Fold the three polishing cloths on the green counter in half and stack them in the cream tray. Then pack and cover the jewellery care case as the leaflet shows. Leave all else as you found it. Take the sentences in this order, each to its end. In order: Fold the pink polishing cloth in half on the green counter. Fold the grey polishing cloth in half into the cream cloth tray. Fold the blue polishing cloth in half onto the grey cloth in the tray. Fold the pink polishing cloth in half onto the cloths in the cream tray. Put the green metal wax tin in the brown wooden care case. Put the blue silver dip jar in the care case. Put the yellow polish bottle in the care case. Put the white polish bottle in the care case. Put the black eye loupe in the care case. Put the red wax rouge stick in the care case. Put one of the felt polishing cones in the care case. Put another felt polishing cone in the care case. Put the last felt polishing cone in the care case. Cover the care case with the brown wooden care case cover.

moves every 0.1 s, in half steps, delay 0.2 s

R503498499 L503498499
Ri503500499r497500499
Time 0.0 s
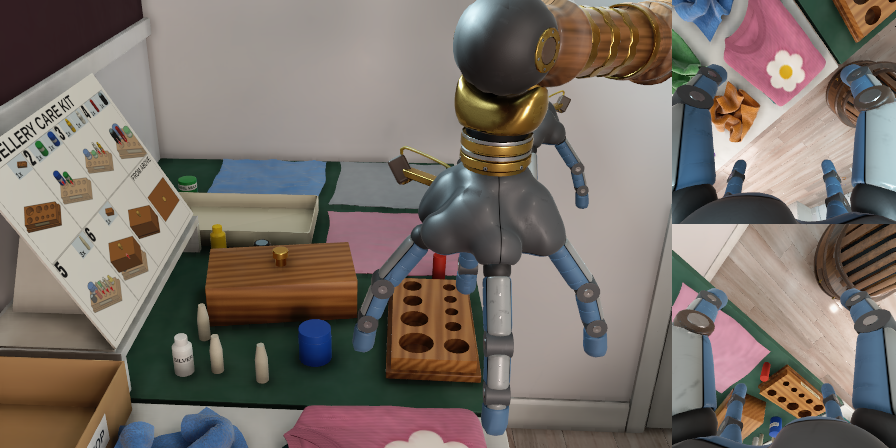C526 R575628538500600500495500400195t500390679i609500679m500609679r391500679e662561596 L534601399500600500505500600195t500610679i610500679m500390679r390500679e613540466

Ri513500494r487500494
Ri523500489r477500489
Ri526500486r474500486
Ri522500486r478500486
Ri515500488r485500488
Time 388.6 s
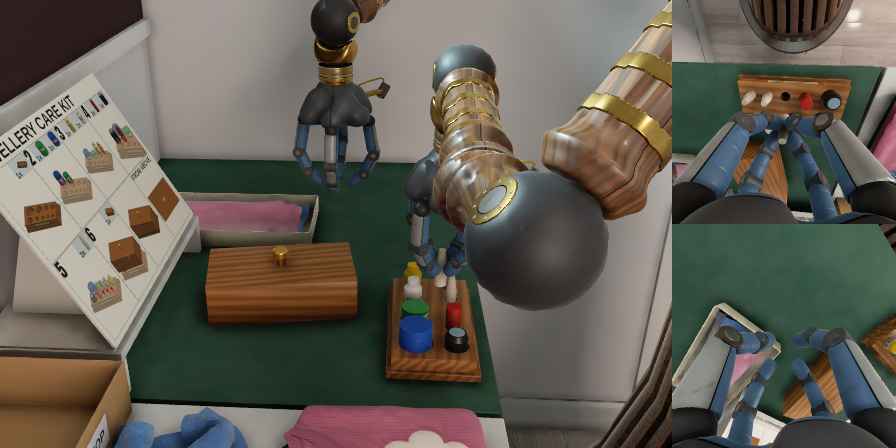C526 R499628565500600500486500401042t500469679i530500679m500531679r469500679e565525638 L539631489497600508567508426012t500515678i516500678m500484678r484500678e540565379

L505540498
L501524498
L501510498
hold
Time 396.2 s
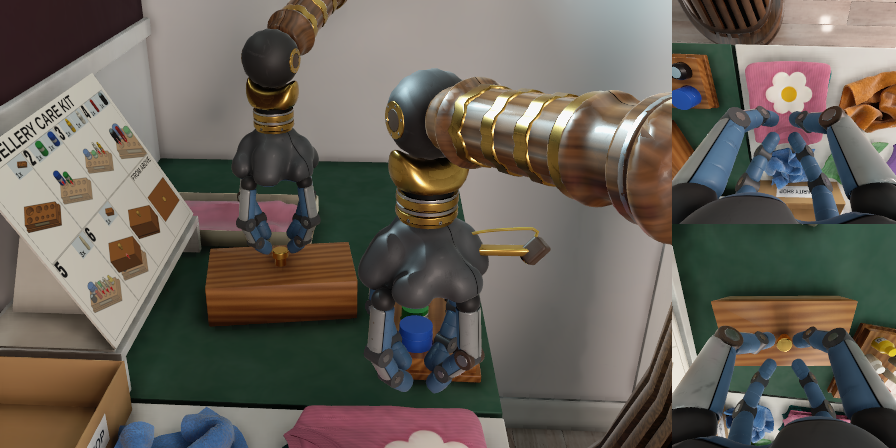C526 R476631511500600500577500436042t500469679i530500679m500531679r469500679e524524597 L522621413500600501567500426027t500524679i524500679m500477679r477499679e572526325

R503498506 L503498504
hold
L503498504
hold
hold
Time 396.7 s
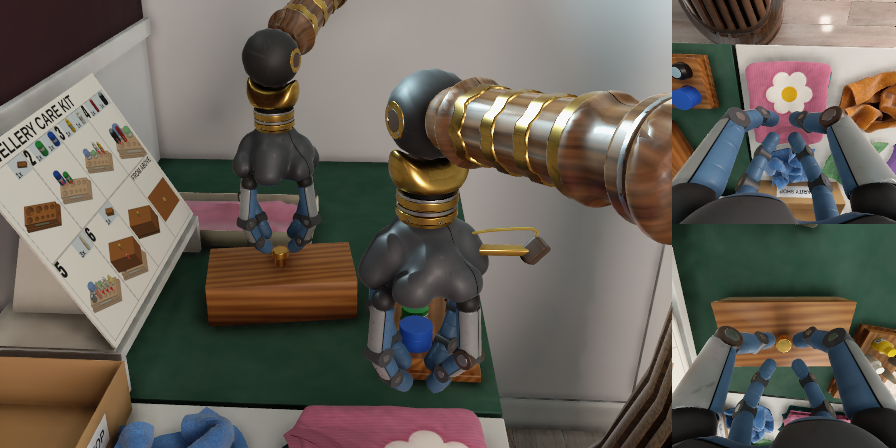C526 R476631512500600500577500436042t500469679i530500679m500531679r469500679e524524597 L522621413500600501567500426027t500524679i524500679m500477679r477499679e572526325

R502500501
R502502501
R504504502
R504508502
R502510501
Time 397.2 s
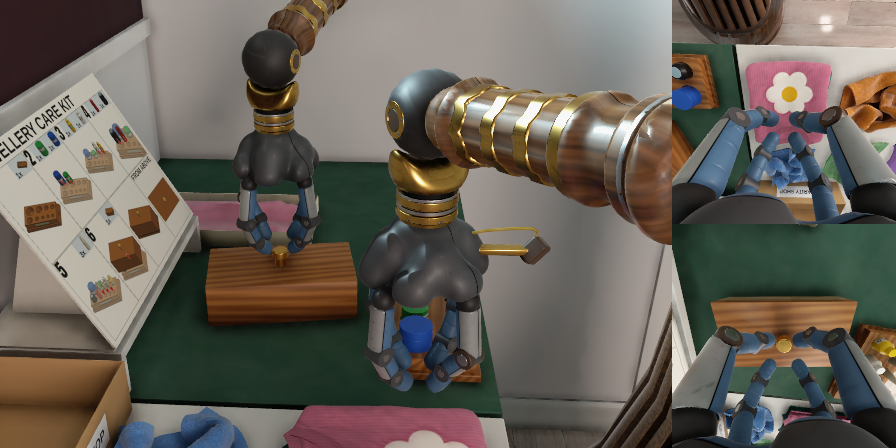C526 R476631511500600500577500436042t500469679i530500679m500531679r469500679e524524597 L522621413500600501567500426027t500524679i524500679m500477679r477499679e572526325

R502510501e496502491
R504510502
R504508502
R504510502
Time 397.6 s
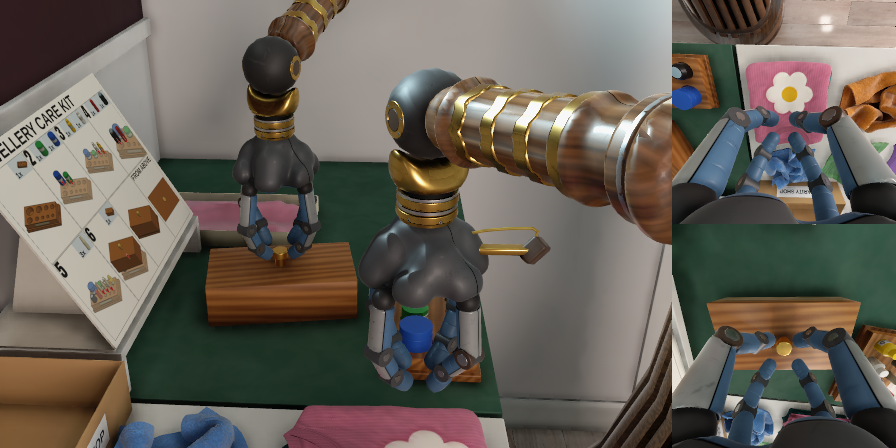C526 R476634511500600500577500436042t500469679i530500679m500531679r469500679e524525596 L522621413500600501567500426027t500524679i524500679m500477679r477499679e572526325

R501510503
R502510501
R504510502
R504510502498498499500
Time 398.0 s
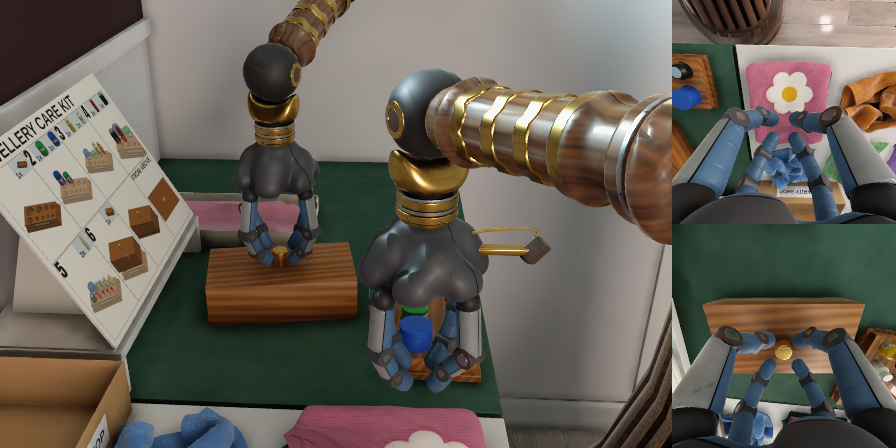C526 R476636512500600500577500436042t500469679i530500679m500531679r469500679e524526596 L522621413500600501567500426027t500524679i524500679m500477679r477499679e572526325

R502508501
R502506501
R504506502
hold
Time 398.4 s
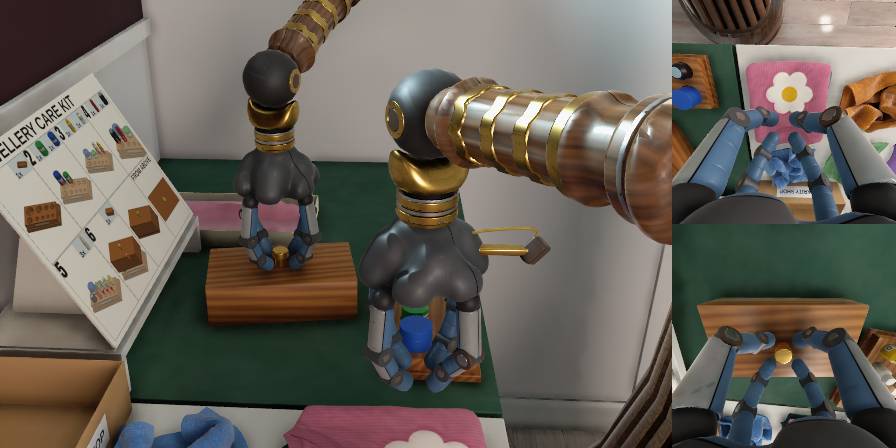C526 R477639511501600500577499437042t500469679i530500679m500531679r469500679e524528596 L522621413500600501567500426027t500524679i524500679m500477679r477499679e572526325

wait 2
Rt500505500i495500500m500495500r505500500
hold
Rt500505500i495500500m500495500r505500500
Rt500505500i495500500m500495500r505500500
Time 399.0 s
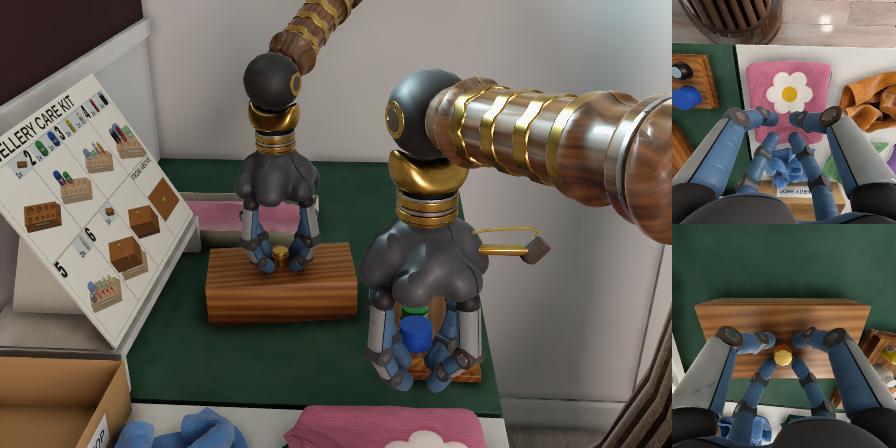C526 R477639511500600500577499437041t500470679i530500679m500531679r470500679e524528595 L522621413500600501567500426027t500524679i524500679m500477679r477499679e572526325

Rt500505500i495500500m500495500r505500500
Rt500505500i495500500m500495500r505500500
Rt500499500i494500500m500494500r505500500
Rt500499500i494500500m500494500r505500500
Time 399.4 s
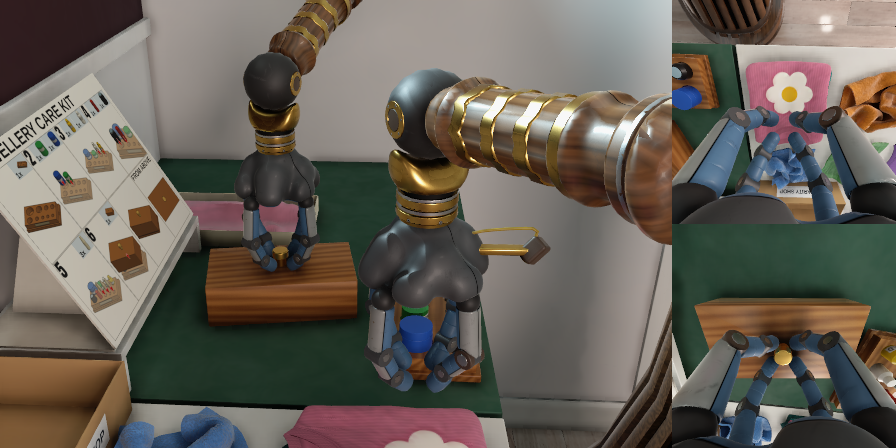C526 R477639511500600500577499437028t500477679i523500679m500524679r476500679e524528595 L522621413500600501567500426027t500524679i524500679m500477679r477499679e572526325

Ri499500500m500494500r506500500
Ri500500499m500494499r501500499
Rt500506497i490500495m500491495r510500495
Rt500516492i474500486m500479486r522500486
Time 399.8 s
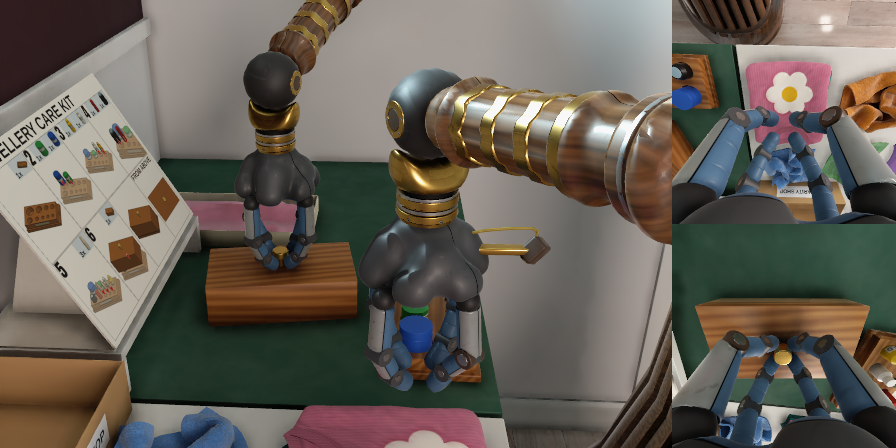C526 R477639512500600500577500437023t500476679i520500680m500519680r480500680e524528595 L522621413500600501567500426027t500524679i524500679m500477679r477499679e572526325

Rt500524485i463500475m500468476r534500476
Rt500525484i462500473m501466474r536500474
Rt500524485i464500474
Ri464500475r535500476
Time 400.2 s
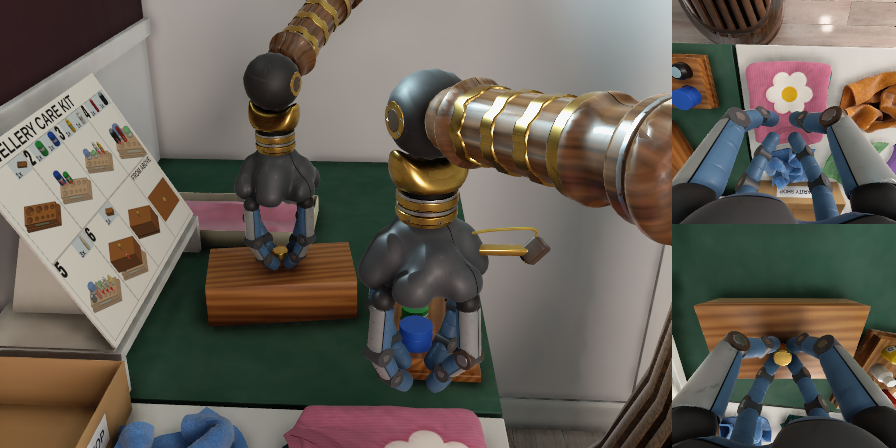C526 R477640511501600500577499437017t500479678i518500678m499516678r482500678e524528595 L522621413500600501567500426027t500524679i524500679m500477679r477499679e572526325

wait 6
R501496503
hold
hold
hold
R502492501
R502488501
R504484502
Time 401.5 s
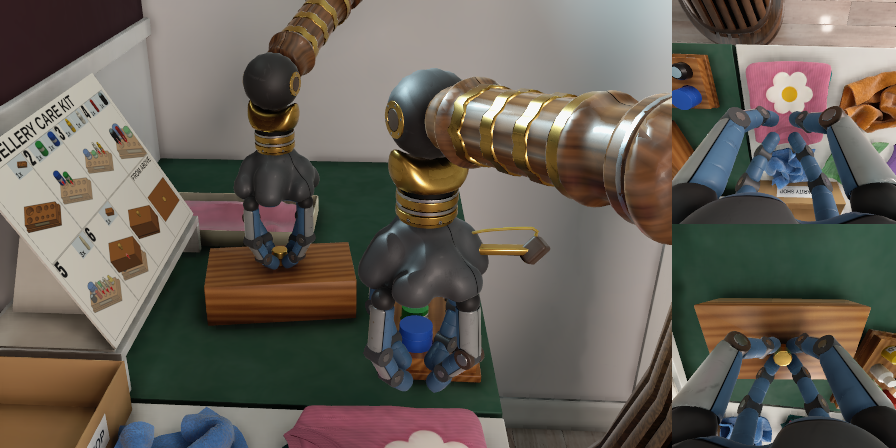C526 R477639512501600500577499437017t500479678i518500678m499516678r482500678e524528595 L522621413500600501567500426027t500524679i524500679m500477679r477499679e572526325

R504478502
R501474503
R501474503
R504474502
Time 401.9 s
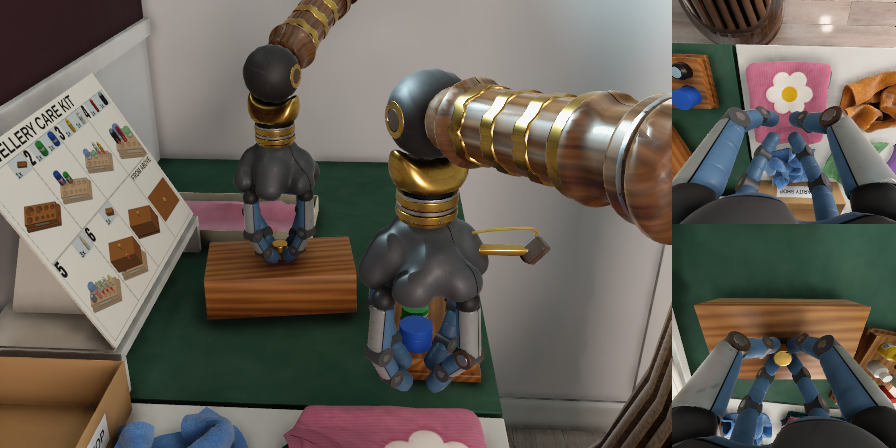C526 R477636511500600500577500437017t500479678i518500678m499516678r482500678e524527596 L522621413500600501567500426027t500524679i524500679m500477679r477499679e572526325

R504474502
R502474501e494484499
R502476501e494484499
R502482501e497490501
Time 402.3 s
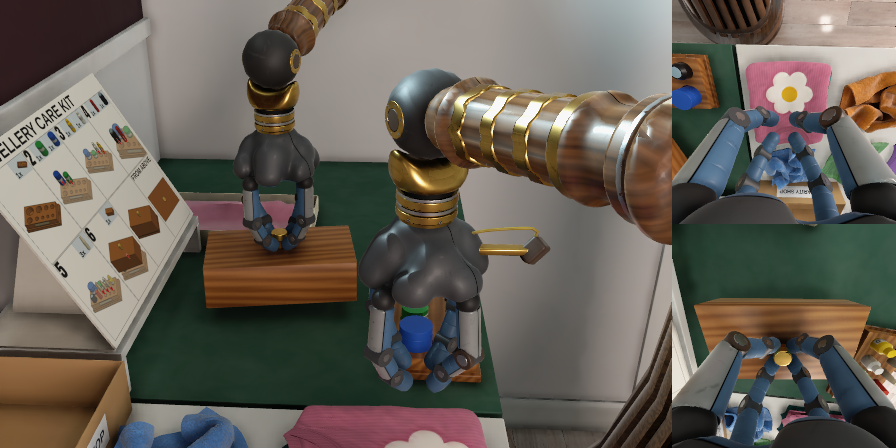C526 R477631512500600500577499437017t500479678i518500678m499516678r482500678e524525598 L522621413500600501567500426027t500524679i524500679m500477679r477499679e572526325

R504488502
hold
hold
hold
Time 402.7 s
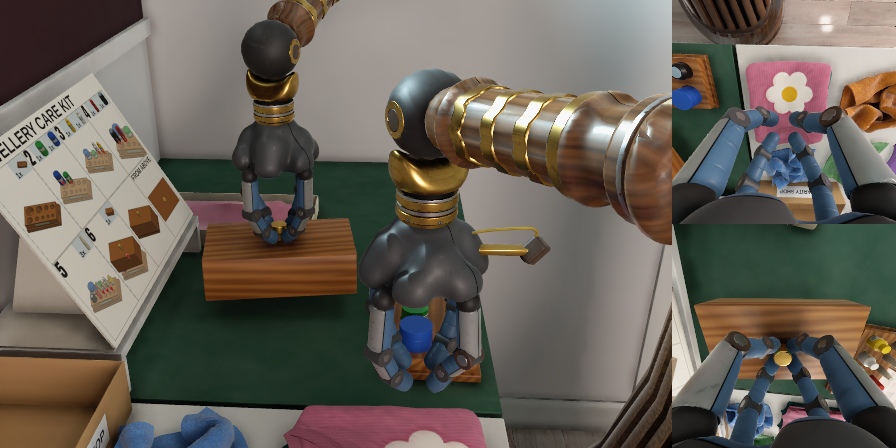C526 R477628512500600500577499437017t500479678i518500678m499516678r482500678e524522598 L522621413500600501567500426027t500524679i524500679m500477679r477499679e572526325

hold
hold
R502498501
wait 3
R504488500499502502500
R507478499499506502500t500524485i464499475m502467476r534500477
R512462499500510500500
R514452498500512500500
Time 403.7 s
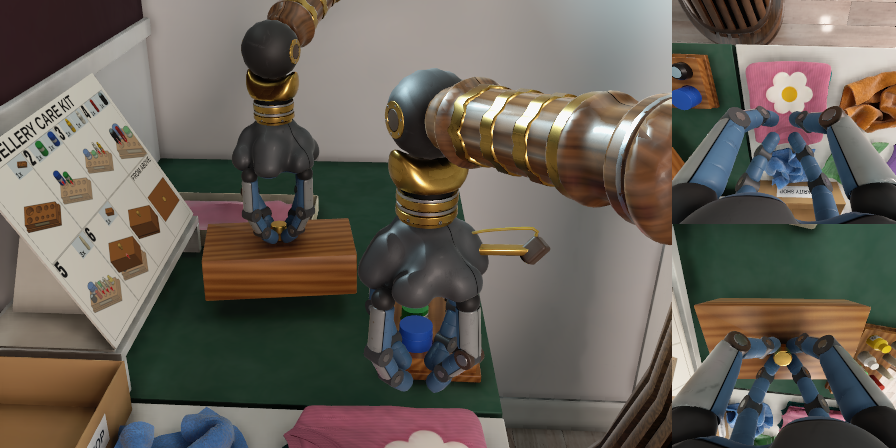C526 R477628511500600500577499436017t500479678i518500678m499516678r482500678e524522598 L522621413500600501567500426027t500524679i524500679m500477679r477499679e572526325

R518458496500516500500
R522474493500520500500
R524486492500520500500e497498496
R524492492500520500500
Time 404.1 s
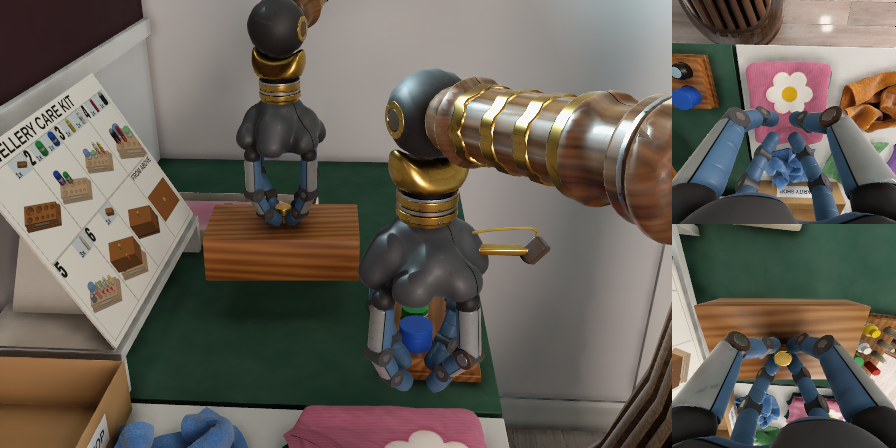C526 R479620511500600500572500430017t500479678i518500678m499516678r482500678e524519601 L522621413500600501567500426027t500524679i524500679m500477679r477499679e572526325

R524494492500522500500
R524494492499522497500
R524492492499522497500
R525494490500524500500
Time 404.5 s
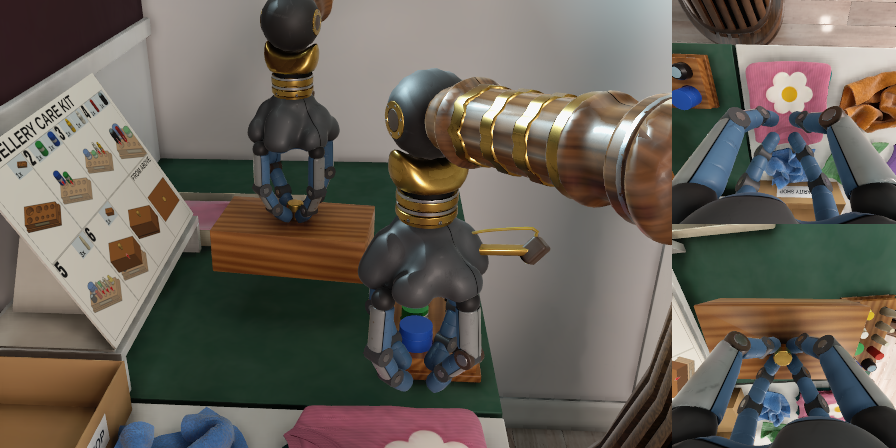C526 R484618508499600500558500419017t500479678i518500678m499516678r482500678e524519601 L522621413500600501567500426027t500524679i524500679m500477679r477499679e572526325

R527494491500524500500
R525494490500522500500
R525494490500522500500
R527494491500524500500e500508496
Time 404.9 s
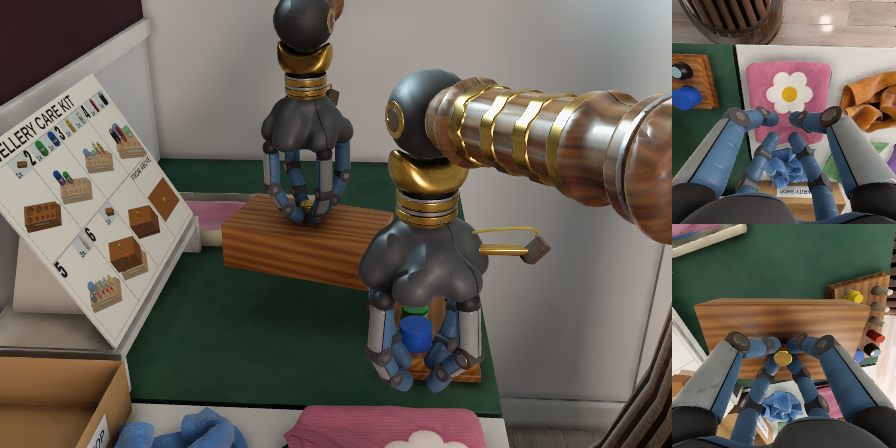C526 R489617506500600500542500409017t500479678i518500678m499516678r482500678e525522601 L522621413500600501567500426027t500524679i524500679m500477679r477499679e572526325

R527494491500524500500e501508498
R528496490500524500500e502512496
R528496490500524500500e504516497
R528496490500524500500e504516497
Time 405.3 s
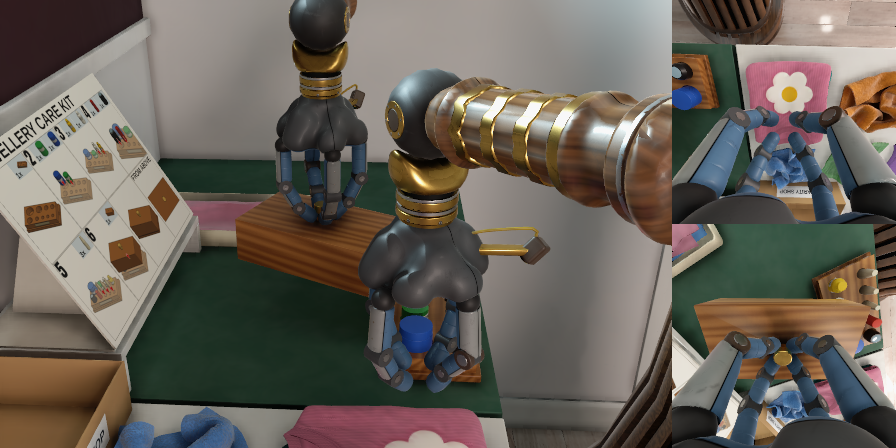C526 R495616504500600500525500403017t500479678i518500678m499516678r482500678e526524601 L522621413500600501567500426027t500524679i524500679m500477679r477499679e572526325

R527496491498524499500t500525484r533500478e505516496
R528496490498524499500e505516496
R528496490500524500500e505518496
R530498491500524500500e504518493
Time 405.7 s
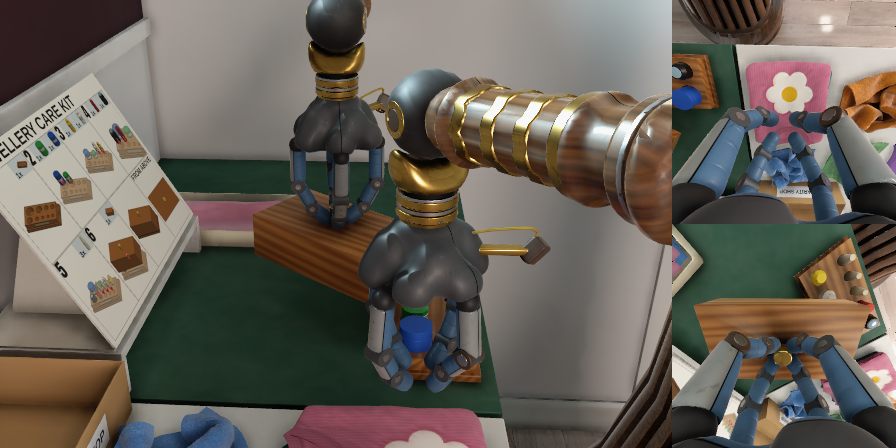C526 R500616501500600499507499400017t500479678i518500678m499516678r482500678e527528601 L522621413500600501567500426027t500524679i524500679m500477679r477499679e572526325

R530498491500524500500
R529498492500524500500
R530496491500524500500
R530496491500524500500
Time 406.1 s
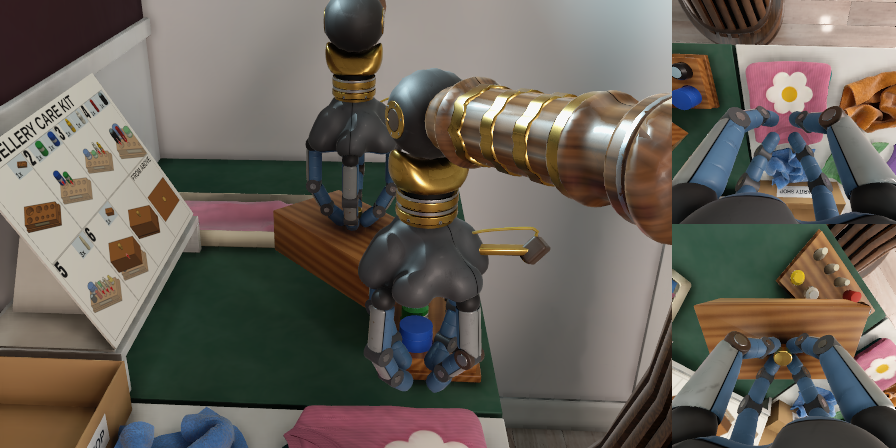C526 R505616499500600499490499400017t500479678i518500678m499516678r482500678e528532600 L522621413500600501567500426027t500524679i524500679m500477679r477499679e572526325

R530498491500526500500
R531498489500528500500
R531498489500528500500
R532496490498530499500
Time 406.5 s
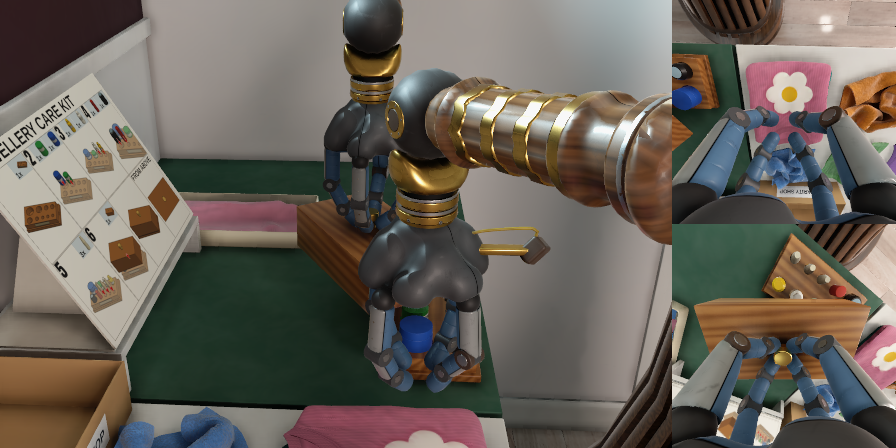C526 R511616496500600500472499404017t500479678i518500678m499516678r482500678e530536599 L522621413500600501567500426027t500524679i524500679m500477679r477499679e572526325

R534496491500530500500e508524493
R532498490500530500500e506522489
R533498488500530500500e508524488
R532498490500528500500e511526488
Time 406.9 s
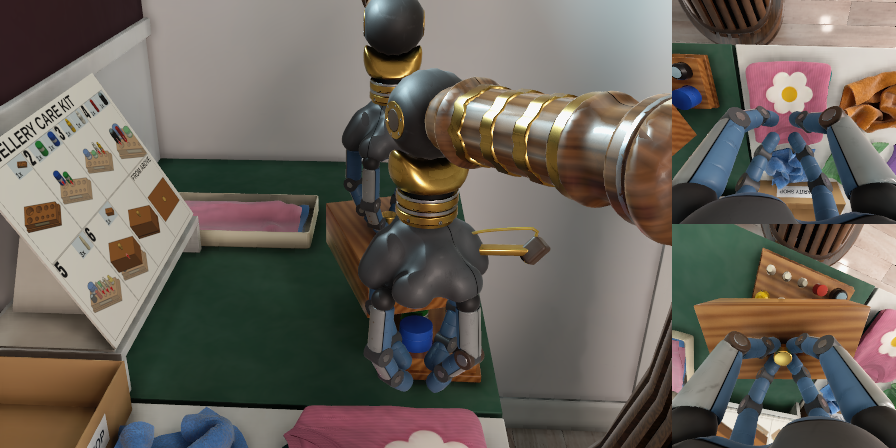C526 R519616493499600499448499415017t500479678i518500678m499516678r482500678e532542597 L522621413500600501567500426027t500524679i524500679m500477679r477499679e572526325

R535498489500524500500e510526489
R535498489500520500500e508524488
R532498490500516500500e506522488
R532500490500512500500e506518489
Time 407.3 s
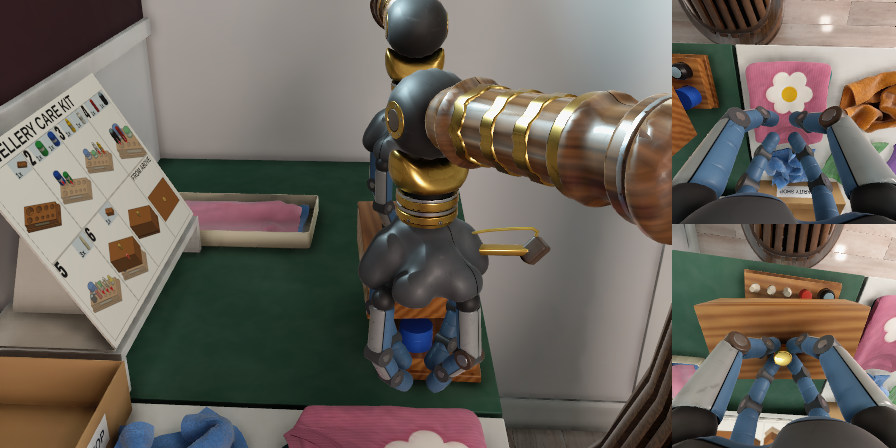C526 R526616491499600500431499428017t500479678i518500678m499516678r482500678e534548595 L522621413500600501567500426027t500524679i524500679m500477679r477499679e572526325

R530506491498508499500e506514489
R524510492
R518512496
R511512497
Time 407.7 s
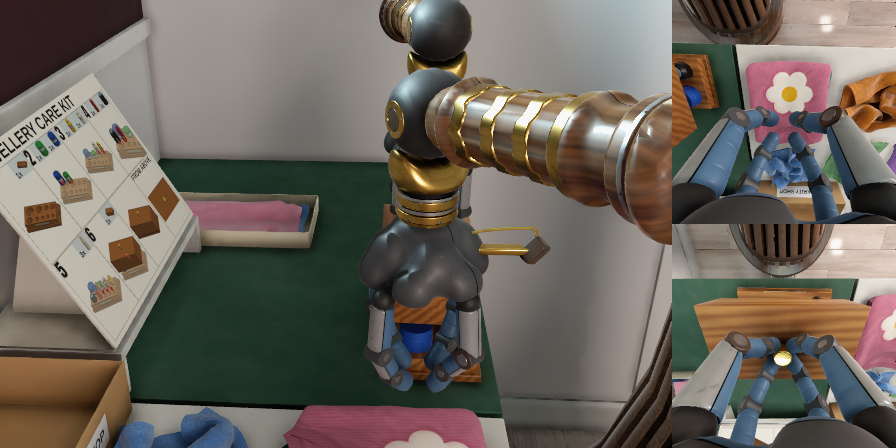C526 R532617488499600499424499435017t500479678i518500678m499516678r482500678e536552592 L522621413500600501567500426027t500524679i524500679m500477679r477499679e572526325

R504508500
hold
hold
R504496502
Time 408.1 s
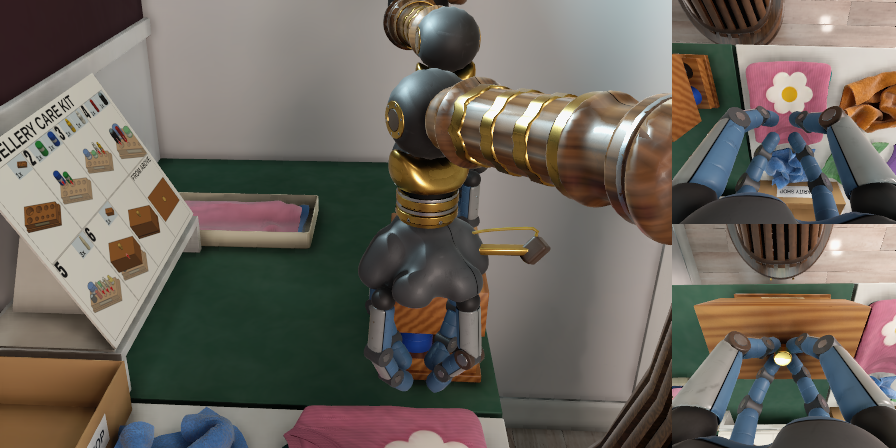C526 R534620487499600499424499435017t500479678i518500678m499516678r482500678e537554591 L522621413500600501567500426027t500524679i524500679m500477679r477499679e572526325

hold
R504500502
R504506502t499525483i465498475m503467475
R504508502
R504506502
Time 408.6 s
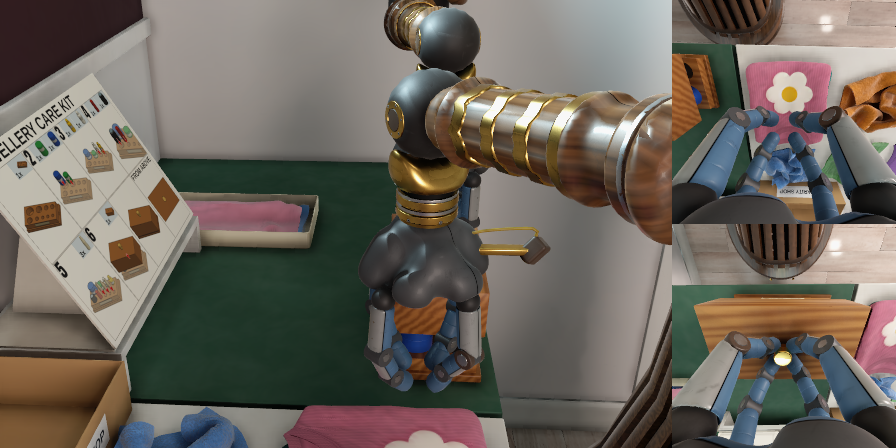C526 R535621487500600499424499435017t500479678i518500678m499516678r482500678e537554591 L522621413500600501567500426027t500524679i524500679m500477679r477499679e572526325

R504506502
R501508503
R501508503r532499479
R504506502
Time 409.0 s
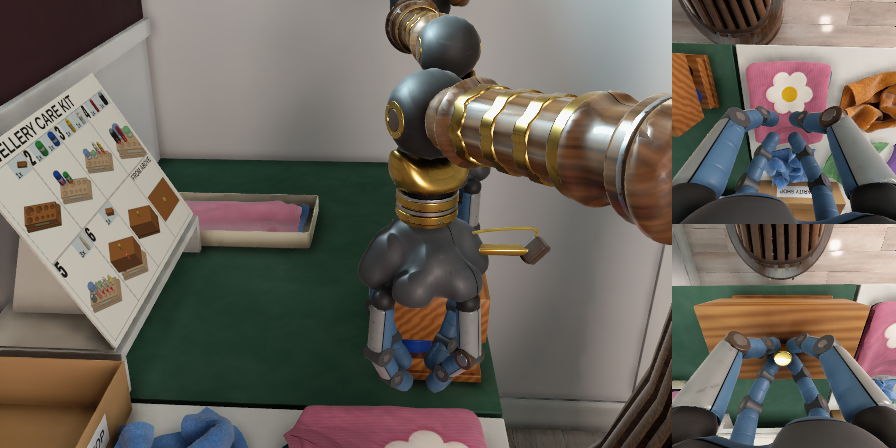C526 R535623487500600499424499435017t500479678i518500678m500516678r482500678e538555591 L522621413500600501567500426027t500524679i524500679m500477679r477499679e572526325

R504506502
R502508501
R502508501
R502506501
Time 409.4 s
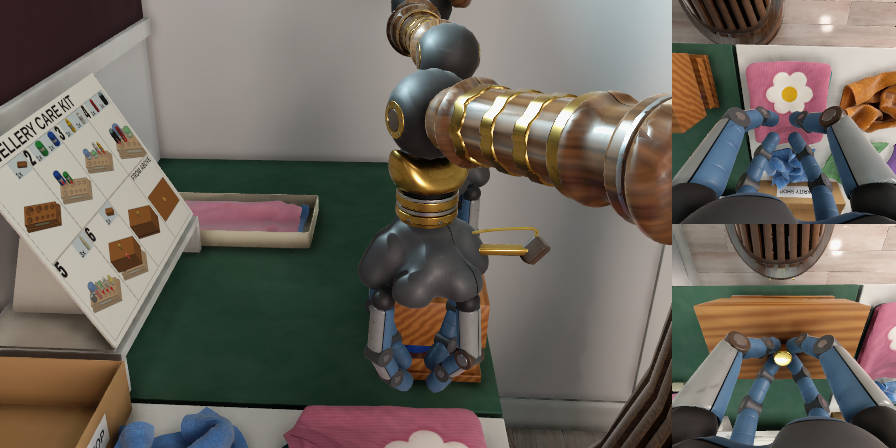C526 R535625487500600499424499435017t500479678i518500678m500516678r482500678e538556591 L522621413500600501567500426027t500524679i524500679m500477679r477499679e572526325

R501506503
R501508503
R504508502
R504506502
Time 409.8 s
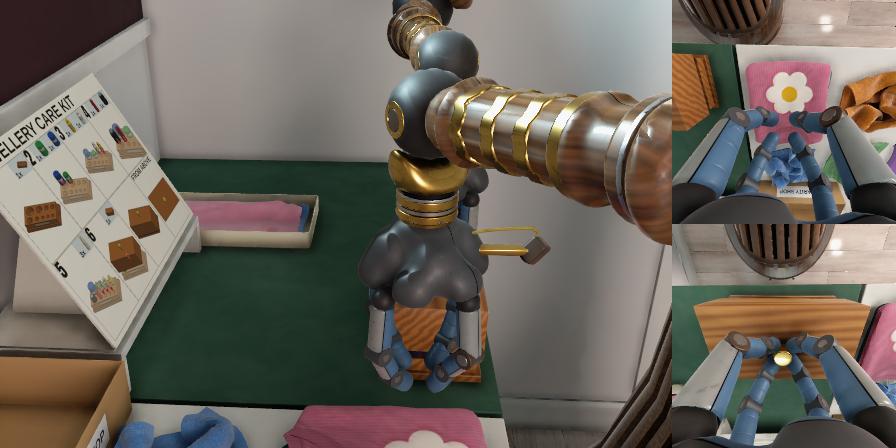C526 R535627487500600499424499435017t500479678i518500678m500516678r482500678e539557591 L522621413500600501567500426027t500524679i524500679m500477679r477499679e572526325

R504506502
R502506501
R502504501
hold
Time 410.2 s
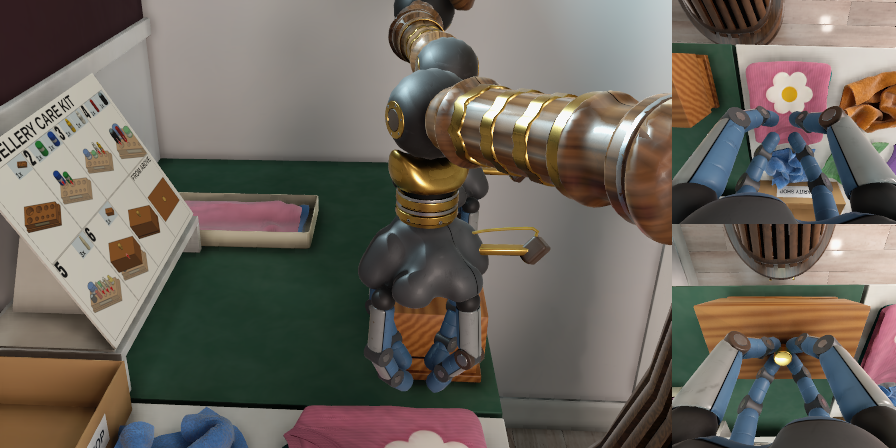C526 R535630487500600499424499435017t500479678i518500678m500516678r482500678e540557591 L522621413500600501567500426027t500524679i524500679m500477679r477499679e572526325

hold
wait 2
R503498504500502500500
hold
R501502503
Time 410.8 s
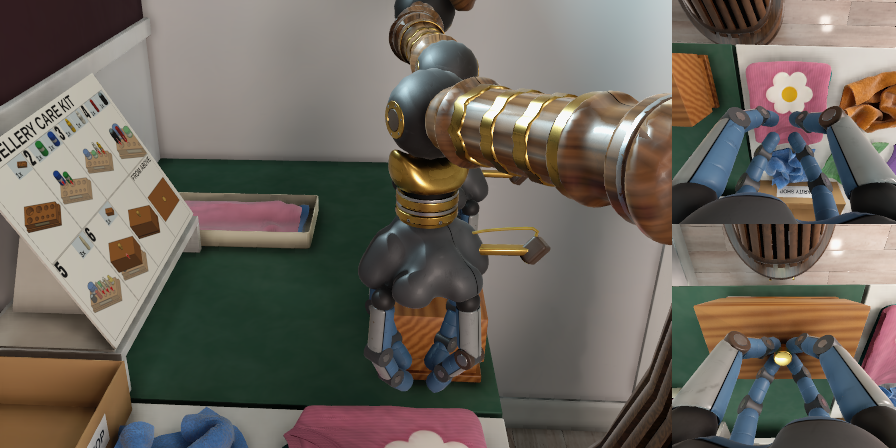C526 R535630487500600499424499435017t500479678i518500678m500516678r482500678e540558591 L522621413500600501567500426027t500524679i524500679m500477679r477499679e572526325

R501504503
R501504503
R502504501
R504504502
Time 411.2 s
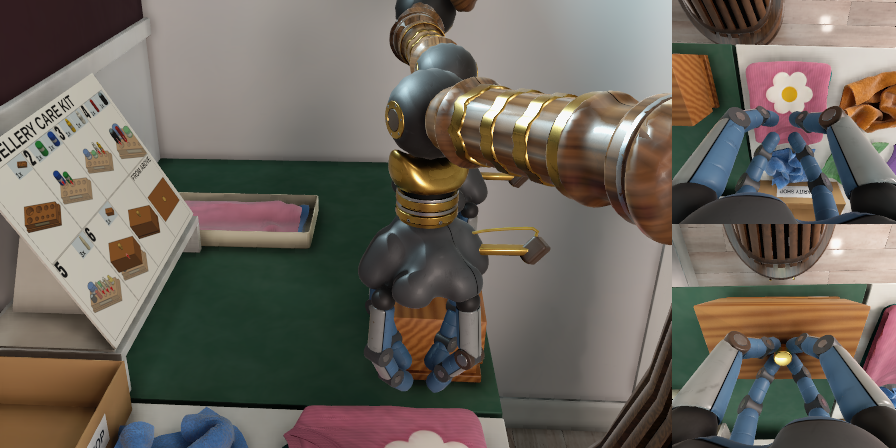C526 R535631487500600499424499436017t500479678i518500678m500516678r482500678e540558591 L522621413500600501567500426027t500524679i524500679m500477679r477499679e572526325

R504502502
R503502504
R501504503
R502504501
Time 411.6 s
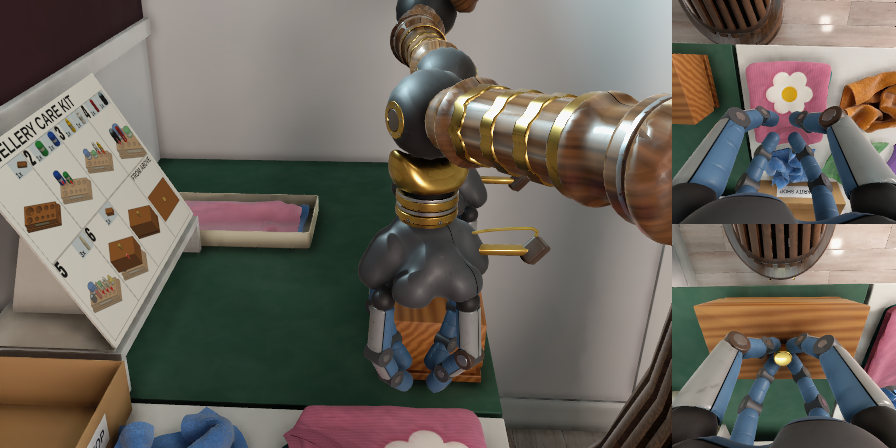C526 R535633487500600499424499436017t500479678i518500678m500516678r482500678e541559591 L522621413500600501567500426027t500524679i524500679m500477679r477499679e572526325

R504504502
R504504502
R501504503t499526483r531499480
R501504503
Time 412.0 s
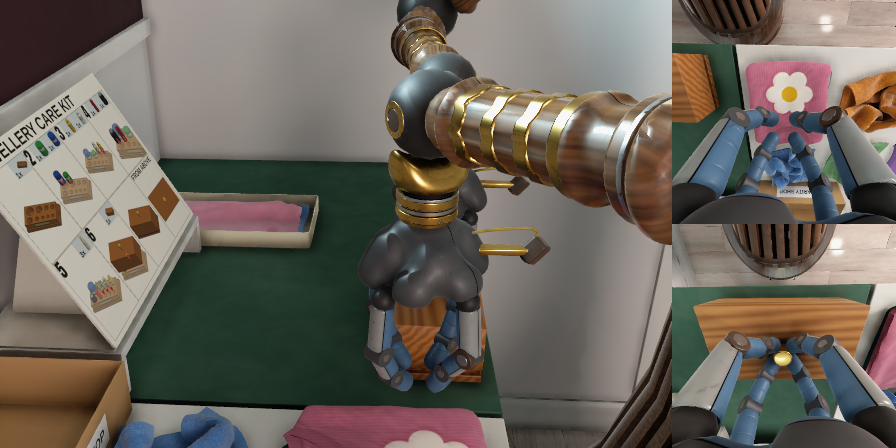C526 R535634487500600499424499436017t500479678i518500678m500516678r482500678e541559591 L522621413500600501567500426027t500524679i524500679m500477679r477499679e572526325

R502504501
R502504501e495496497
R502502501
R501504503
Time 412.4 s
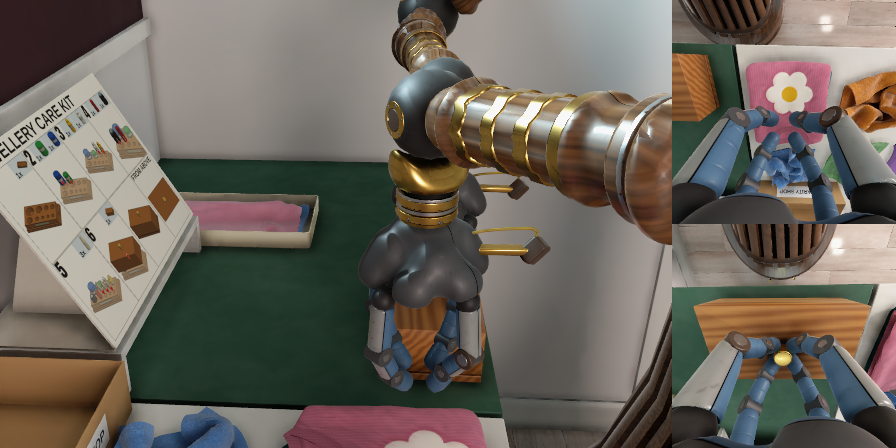C526 R535636487500600499424499436017t500479678i518500678m500516678r482500678e542560591 L522621413500600501567500426027t500524679i524500679m500477679r477499679e572526325

hold
R502496501
hold
R502498501
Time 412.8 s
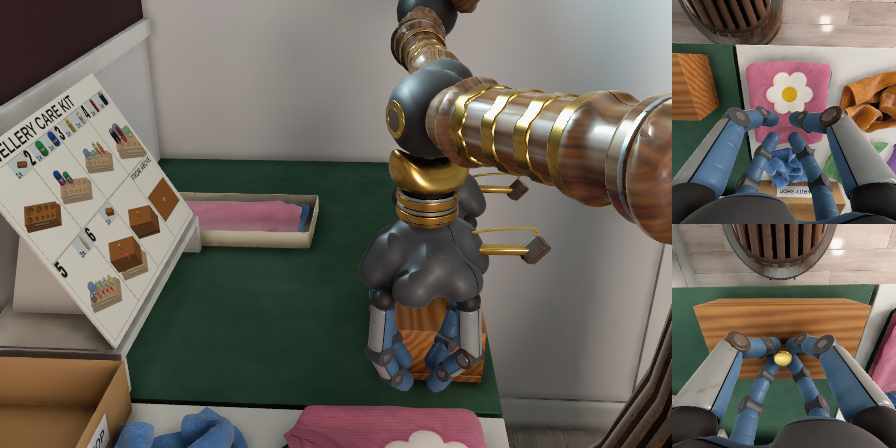C526 R535636487500600499424500436016t500480678i518500678m500516678r482500678e541559591 L522621413500600500567500426027t500524679i524500679m500477679r477499679e572526325

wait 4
R502500501
R502502501
R502504501
hold
hold
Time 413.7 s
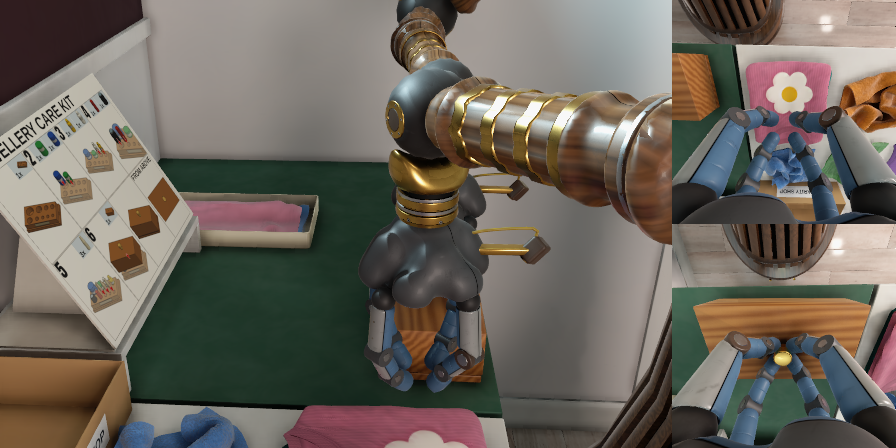C526 R535636487500600499424499436016t500480678i518500678m500516678r482500678e541559591 L522621413500600500567500426027t500524679i524500679m500477679r477499679e572526325

hold
hold
Rt499526482i465499476r531498481
hold
R505502503
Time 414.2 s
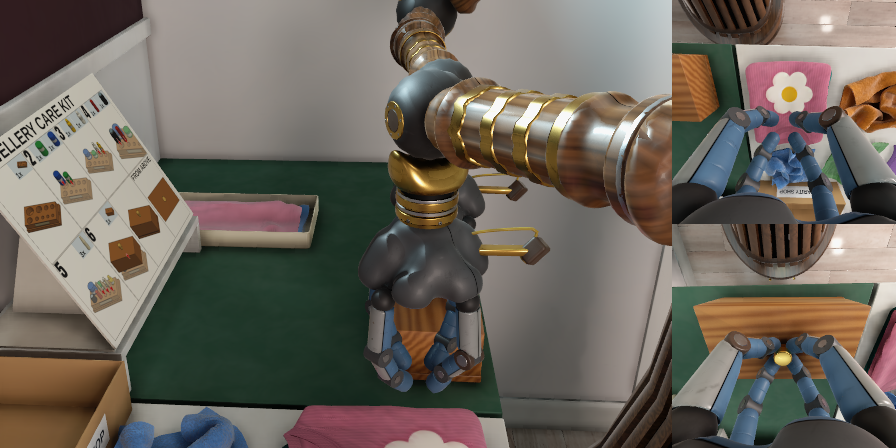C526 R534636487500600499423499436016t500480678i518500678m500516678r482500678e541559591 L522621413500600501567500426027t500524679i524500679m500477679r477499679e572527325

hold
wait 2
R502498501
hold
hold
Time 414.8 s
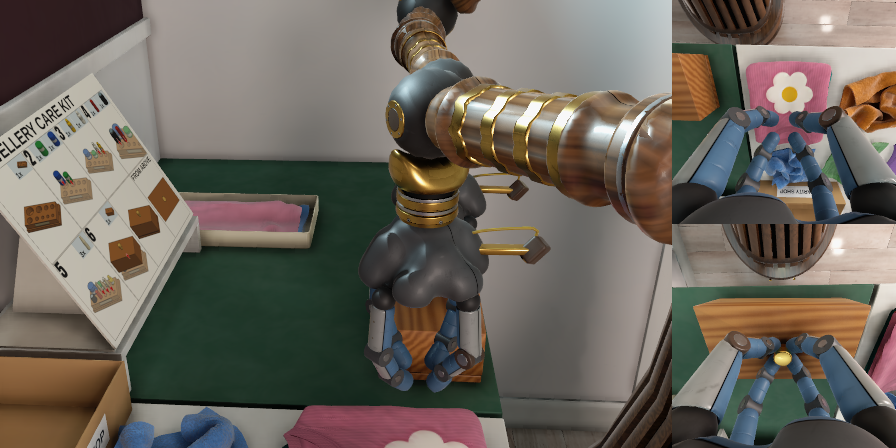C526 R535636487500600499424499436016t500480678i518500678m500516678r482500678e541559591 L522621413500600500567500426027t500524679i524500679m500477679r477499679e572526325

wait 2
Rt500515491i479499489m501480488r518499491
Rt500501499i498500499m500498499r502500499
Rt500499500i501500500m500501500r499500500
Rt500499500i501500500m500501500r499500500
Rt500499500i502500500m500502500r498500500
Rt500498500i502500500m500502500r498500500
Rt500491500i511500500m500512500r489500500
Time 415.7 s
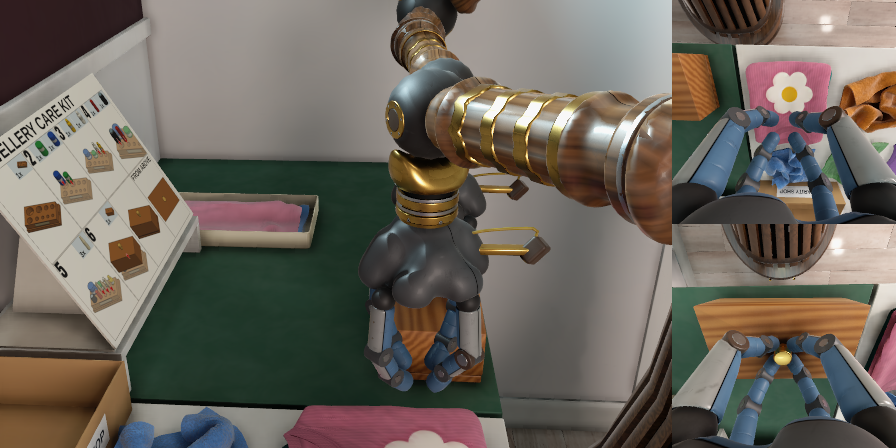C526 R535636487500600499424499436022t500477678i520500679m500518679r480500679e541559591 L522621413500600501567500426027t500524679i524500679m500477679r477499679e572526325

Rt500483499i518500499m500520499r482500499
Rt500485500i517500500m500516500r483500500
Ri508500501m500509501r491500501
Rt500500501r498500501
Rt500500501r500500501
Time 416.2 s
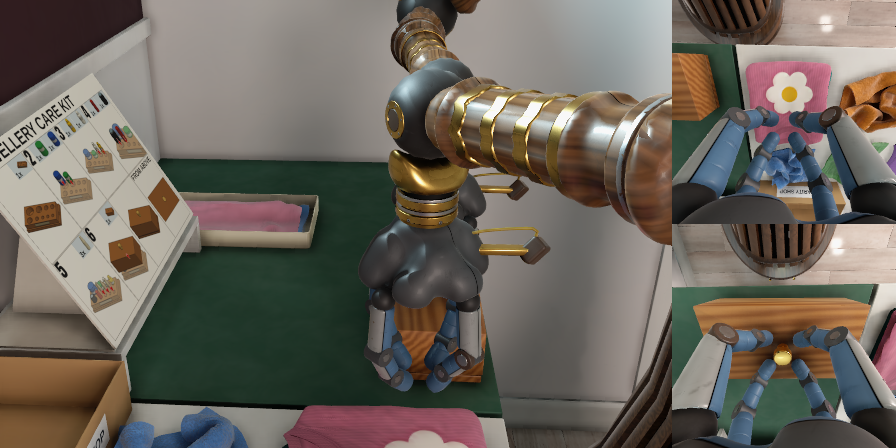C526 R535636487500600499424499436046t500465678i532500678m500531678r468500678e541559591 L522621413500600501567500426027t500524679i524500679m500477679r477499679e572526325

Rt500504501i499500500r501500500
Rt500506498i489500496m500489496r510500496
Rt500516493i476500489m500476489r524500489
Rt500501500i501500500m500501500r499500500
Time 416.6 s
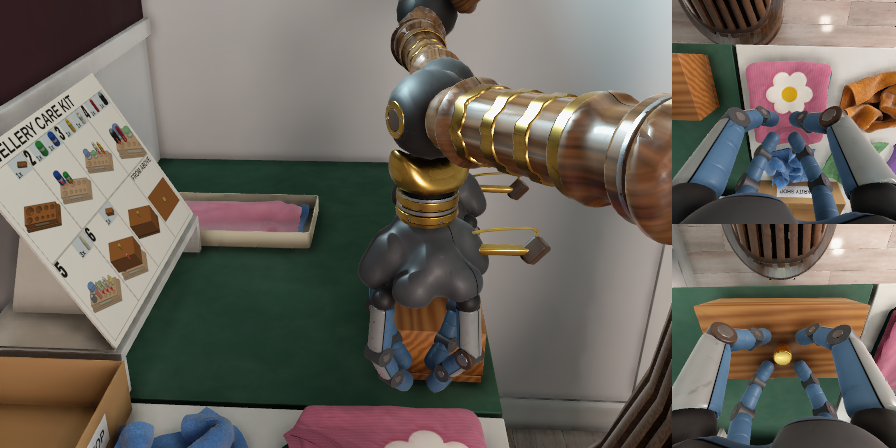C526 R535636487500600499424499436054t500462679i536500679m500536679r464500679e541559591 L522621413500600501567500426027t500524679i524500679m500477679r477499679e572526325

Rr492500504
Ri515500506r486500506
Ri507500502
Rt500498501i502500501
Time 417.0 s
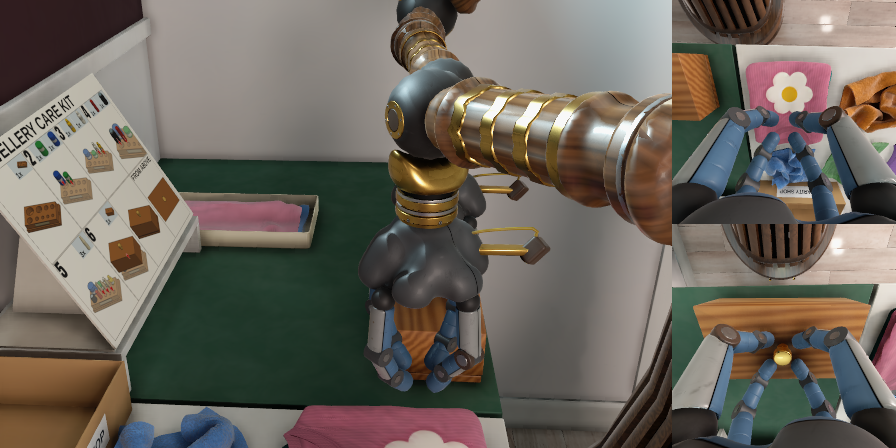C526 R535636487500600499424499436046t500466678i532500677m500532677r468500678e541559591 L522621413500600501567500426027t500524679i524500679m500477679r477499679e572526325

Rt500498501
R502496501t500492501i505500500m500506500r494500500
R503492504t500485500i511500500m500512500r489500500
R503478504t500488500i511500500r489500500
R501458503t500495499
